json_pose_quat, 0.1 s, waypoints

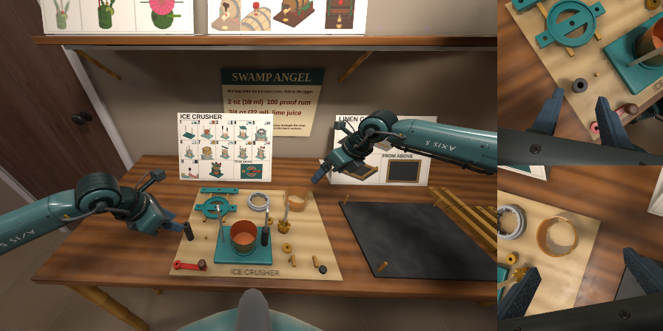R 558 -245 184, 30 18 -94, 49 -87 -1, 105. L 410 215 126, 32 -34 -88, -72 -70 0, 41. Base. Camera 116 2 552, 80 2 -61, 2 -100 0
{"right": {"position": [0.558, -0.245, 0.184], "rotation": [0.052, -0.952, -0.249, -0.170], "gripper": 0.105}, "left": {"position": [0.410, 0.215, 0.126], "rotation": [0.095, 0.894, -0.378, 0.222], "gripper": 0.041}, "base": [0.000, 0.000, 0.000]}

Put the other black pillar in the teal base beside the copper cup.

{"left": {"position": [0.411, 0.215, 0.117], "rotation": [0.095, 0.894, -0.377, 0.223]}, "base": [0.000, 0.000, -0.001]}
